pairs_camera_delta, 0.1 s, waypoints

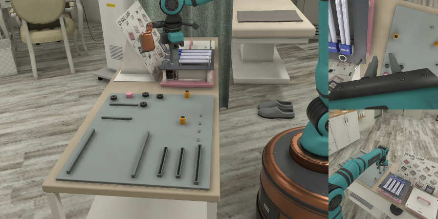R 37 -184 1298, 5 87 49, 27 46 -84, 31. Camera 610, -5 -87 -48

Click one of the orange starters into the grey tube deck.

position x=-10 y=+67 z=-20 rotation rx=-0.9 ry=-4.7 rz=-2.4
